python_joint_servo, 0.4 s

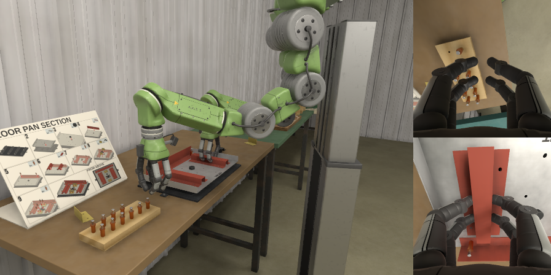R joints -12 -25 28 103 129 135 72, 360 -143 900, 2 -1 -100, 34 94 0, 23, tips 18 -19 146, 18 20 146, -18 20 146, -18 -19 146. L joints 21 -12 58 63 54 -140 -4, 464 342 970, 0 0 -100, -80 61 0, 14, tips 19 15 146, 18 -15 147, -18 -14 146, -18 14 146. Torso joints 829. Base. Camera 212 1151 1352, 12 -96 -27, -99 -13 2
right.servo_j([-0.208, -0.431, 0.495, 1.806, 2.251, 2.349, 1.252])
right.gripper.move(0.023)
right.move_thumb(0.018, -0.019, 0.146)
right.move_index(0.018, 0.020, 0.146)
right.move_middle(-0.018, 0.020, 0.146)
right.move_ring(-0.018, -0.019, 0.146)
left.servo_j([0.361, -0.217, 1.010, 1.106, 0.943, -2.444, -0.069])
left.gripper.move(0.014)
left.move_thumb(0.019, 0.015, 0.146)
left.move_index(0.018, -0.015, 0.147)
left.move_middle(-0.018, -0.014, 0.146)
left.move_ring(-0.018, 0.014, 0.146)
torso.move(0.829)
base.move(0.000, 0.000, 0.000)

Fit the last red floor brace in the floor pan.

right.servo_j([-0.205, -0.425, 0.485, 1.801, 2.261, 2.334, 1.260])
right.move_thumb(0.018, -0.020, 0.146)
right.move_index(0.018, 0.021, 0.146)
right.move_middle(-0.018, 0.021, 0.146)
right.move_ring(-0.018, -0.020, 0.146)
left.servo_j([0.361, -0.215, 1.009, 1.105, 0.942, -2.444, -0.069])
left.move_index(0.018, -0.014, 0.147)
